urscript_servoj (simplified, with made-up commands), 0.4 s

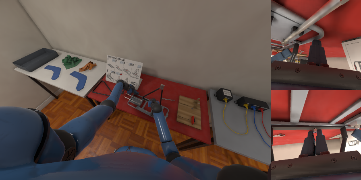R joints -19 3 94 -9 -49 12, 595 -67 37, 73 13 -67, -17 99 0, 9. L joints 3 40 38 46 -75 -94, 669 89 28, 13 -69 -71, 98 18 1, 0. Torso joints 645. Base. Camera 102 12 805, 61 10 -78, 17 -99 0
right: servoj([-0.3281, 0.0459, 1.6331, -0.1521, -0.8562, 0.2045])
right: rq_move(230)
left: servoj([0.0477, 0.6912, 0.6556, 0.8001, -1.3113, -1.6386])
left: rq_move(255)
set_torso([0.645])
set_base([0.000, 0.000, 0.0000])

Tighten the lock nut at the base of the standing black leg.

right: servoj([-0.5286, 0.1925, 1.4474, -0.7013, -1.1744, 1.0659])
right: rq_move(255)
left: servoj([0.0459, 0.7023, 0.6195, 0.7968, -1.2945, -1.6497])
set_base([0.000, 0.000, 0.0001])
